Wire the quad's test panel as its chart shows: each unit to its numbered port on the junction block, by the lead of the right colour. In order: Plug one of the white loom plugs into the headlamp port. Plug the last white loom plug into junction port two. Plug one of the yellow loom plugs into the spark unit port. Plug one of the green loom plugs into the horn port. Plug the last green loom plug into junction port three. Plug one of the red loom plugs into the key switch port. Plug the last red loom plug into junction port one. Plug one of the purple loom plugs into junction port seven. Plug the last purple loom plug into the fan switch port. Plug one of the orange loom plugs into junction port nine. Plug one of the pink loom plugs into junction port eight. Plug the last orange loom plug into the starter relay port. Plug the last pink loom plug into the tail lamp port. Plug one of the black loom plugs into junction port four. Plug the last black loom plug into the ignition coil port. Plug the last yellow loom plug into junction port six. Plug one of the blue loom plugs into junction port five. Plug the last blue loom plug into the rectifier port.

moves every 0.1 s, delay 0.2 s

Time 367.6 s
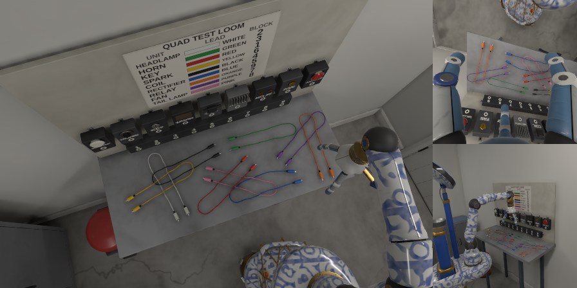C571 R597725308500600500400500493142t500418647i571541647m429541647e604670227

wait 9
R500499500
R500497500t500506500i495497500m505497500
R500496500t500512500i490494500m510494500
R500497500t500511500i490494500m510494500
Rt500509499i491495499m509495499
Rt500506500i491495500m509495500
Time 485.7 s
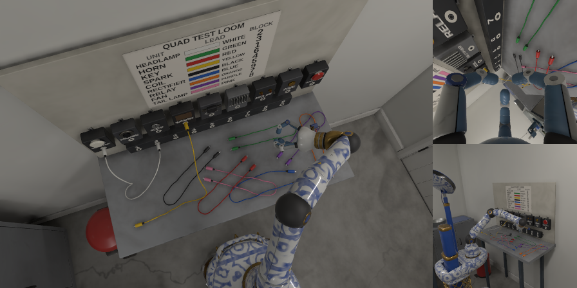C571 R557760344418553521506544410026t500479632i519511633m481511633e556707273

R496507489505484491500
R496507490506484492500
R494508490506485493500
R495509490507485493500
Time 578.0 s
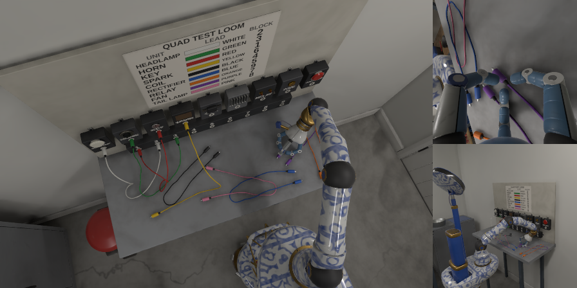C571 R572805345458578453551563558019t500483633i517508632m484508633e596722301

Rt500504500i495499500m505499500
R499502499t500504500i495499500m505499500
Rt500499500i495499500m505499500
R500501500i496498500m502499500
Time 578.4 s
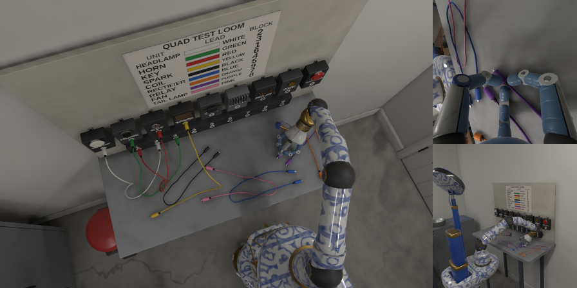C571 R572805344458577452551564558009t500487632i512506632m489506633e596722301

R500494500t500499500i500501500m501500500
R499485499t500504498i496498497m505498496
R500478499t500505498i495498496m506498496
R500475500t500505497i494497495m506497495
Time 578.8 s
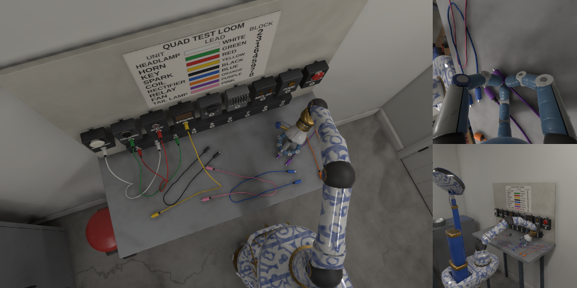C571 R572803344458577452551564558007t500486632i509505633m490505633e596720300

R500481500i493497495m507497495
R500490500t500503498i492497495m508497495
Rt500503499i492497495m508497495
Ri491497494m509497494
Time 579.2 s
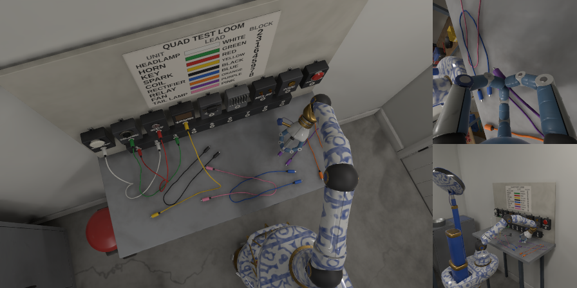C571 R572794344458577452551564558002t500491630i509503631m491503632e596717298

Rt500504499i490496494m510496494
Rt500504498i489496493m511496493
Rt500505498i488495492m512495492
R500498498501499500500t500506497i487494491m513494491
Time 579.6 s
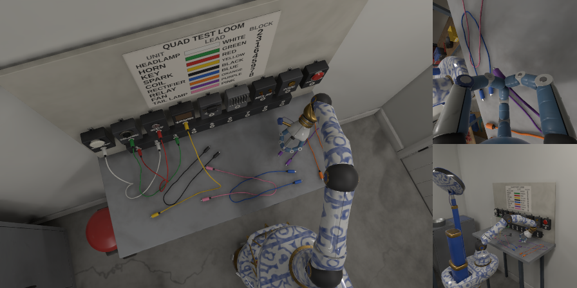C571 R572794344458577452551564558001t500492630i509503632m491503632e596718298

R500492491502494498500t500506496i486494490m514494490
R501485483504488497500t500507496i485493489m515493489
R501480477506484496500t500508495i485493488m515493488
R501477474507482495500i484493487m516493487
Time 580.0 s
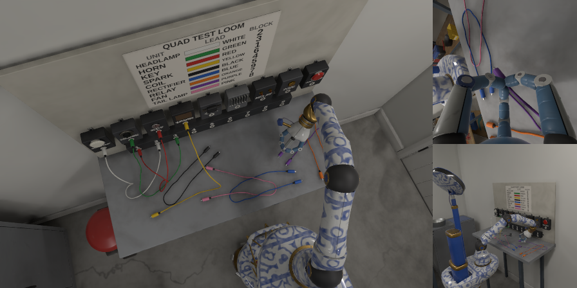C571 R572792342462579451548562562001t500493630i509503633m491503633e595713294

R501476474507481496500t500509494i483492486m517492486
R501477476506481497500i482492485m518492485
R501479477506481497500t500510493i482491484m518491484
R500480478506481497500i481491483m519491483
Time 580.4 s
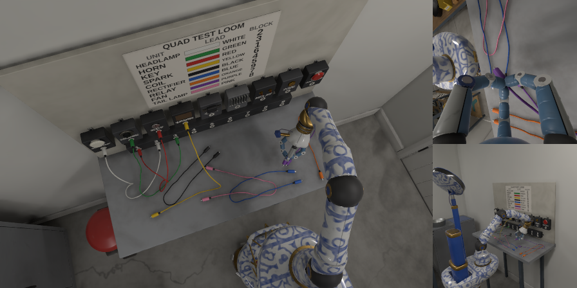C571 R573782331479586453532552579001t500493631i508503633m492503633e591701282

R500480480505481498500
R500481482505480499500t500511492i480490482m520490482
R499483485505480500500
R498485487504480500500t500512491i479489480m521489480
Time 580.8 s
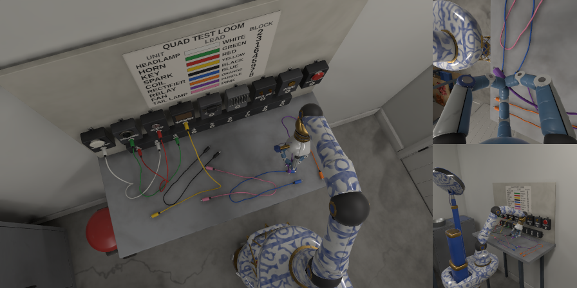C571 R574774322495590457509543590001t500493631i508503633m492503633e589693270

R498487490502480500500t500513490i478489479m522489479
R497488492502480500500t500510492i481491483m519491483
R496489495502480500500
R496491497501480500500
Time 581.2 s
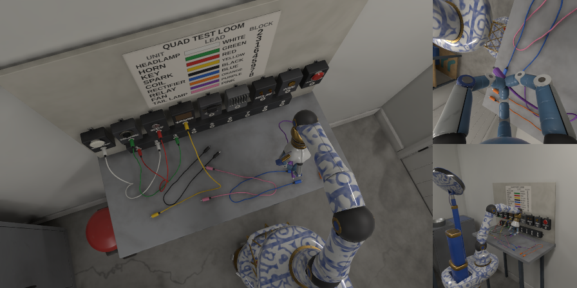C571 R573768317507593463481537591000t500493631i508503633m492503633e588689262

R496493500500480500500
R495494502499481500500
R494495503499481499500
R494497504499480499500
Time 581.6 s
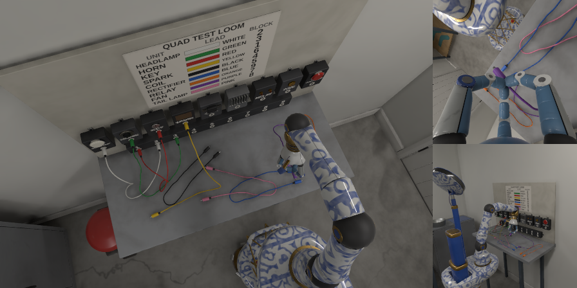C571 R572764316517593469454536581000t500493631i508503633m492503633e587689260

R494498505499480499500
R494498507499480499500t500511492i480490482m520490482
R494498508499480499500t500513490i478489479m522489479
R493499507499480498500t500514488i476488476m524488476
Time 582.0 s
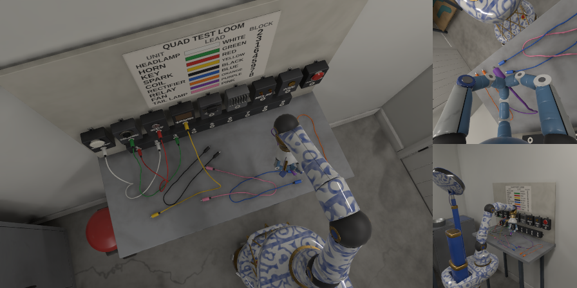C571 R569763318527593474432538563000t500493631i508503633m492503633e585689262

R493499508499480498500t500515488i475487475m525487475
R493499508499480498500t500513490i477488478m523488478
R493499508499480497500t500515488i475487475m525487475
R493500508500480497500t500514489i477488477m524488477
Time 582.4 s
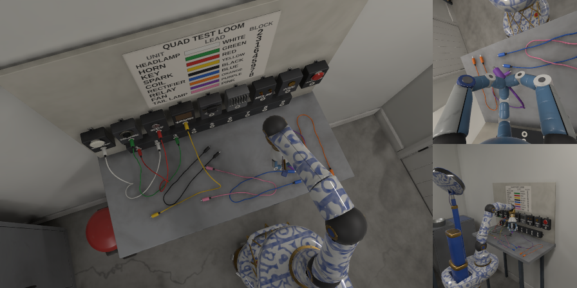C571 R567762322537591482417541539000t500494631i508503634m492503634e583690263

R493500508500480497500t500512491i480490481m521490481
R494499508500481497500t500513490i478489479m522489479
R494499509500480498500t500515488i476488476m524488476
R493499508500480498500t500516487i475487474m525487474
